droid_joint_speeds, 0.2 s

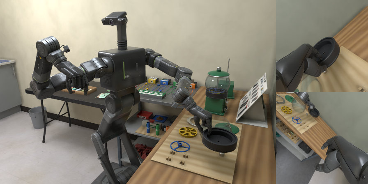R joints -35 77 84 103 106 -105 -19, 262 -508 403, 0 0 -100, 88 48 0, 36, tips 15 12 125, 15 81 126, 6 44 74, -10 41 66, -21 39 60. L joints 75 1 -85 64 23 -70 78, 640 -54 155, 27 2 -96, -96 -8 -27, 4, tips 15 -35 124, 16 -63 125, 7 -45 63, -10 -42 56, -22 -41 51. Torso joints 387. Base. Camera 1093 -967 718, -67 66 -33, 71 70 -2

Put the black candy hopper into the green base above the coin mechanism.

[0.00, -0.01, 0.00, 0.00, 0.00, 0.01, -0.01, 0.63, 0.000, 0.000, 0.000, 0.000, 0.000, 0.000, 0.000, 0.000, 0.000, 0.000, 0.000, 0.000, 0.000, 0.000, 0.000, 0.26, 0.40, 0.13, 0.63, 0.18, -0.52, 0.07, 1.00, 0.000, 0.000, 0.000, 0.000, 0.000, 0.000, 0.000, 0.000, 0.000, 0.000, 0.000, 0.000, 0.000, 0.000, 0.000, 0.003, 0.000, 0.000, 0.00]
